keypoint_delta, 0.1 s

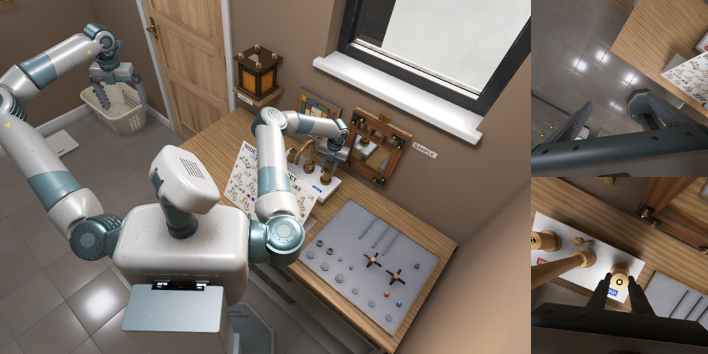R 312 1140 957, 0 100 0, 90 0 -44, 38. L -492 765 942, 0 100 0, 100 0 -2, 128. Base. Camera 1279, 2 78 63, 100 -2 0

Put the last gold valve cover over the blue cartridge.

R500500500534500483465500517 L500500500500500500500500500 B500500500
